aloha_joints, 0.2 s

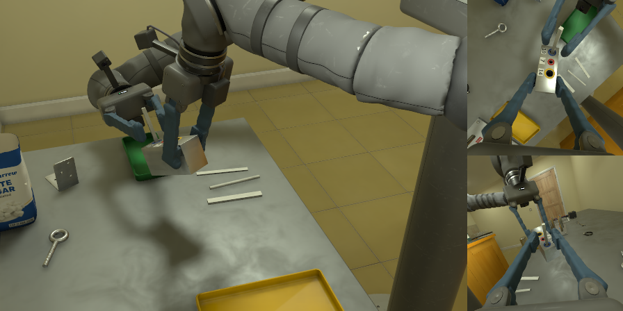R joints 57 11 -47 16 -77 121 -144, 634 -66 151, -9 98 17, 98 12 -15, 28. L joints 78 21 -80 85 106 -96 31, 601 12 144, 13 -22 -97, -87 -50 0, 40. Camera 786 691 588, -31 -78 -55, -93 37 0
[1.354, 0.372, -1.392, 1.481, 1.852, -1.670, 0.537, 0.32, 0.993, 0.196, -0.815, 0.279, -1.341, 2.116, -2.516, 0.23]

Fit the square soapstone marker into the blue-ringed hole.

[1.355, 0.375, -1.389, 1.486, 1.852, -1.668, 0.538, 0.24, 0.993, 0.198, -0.816, 0.278, -1.342, 2.120, -2.519, 0.23]
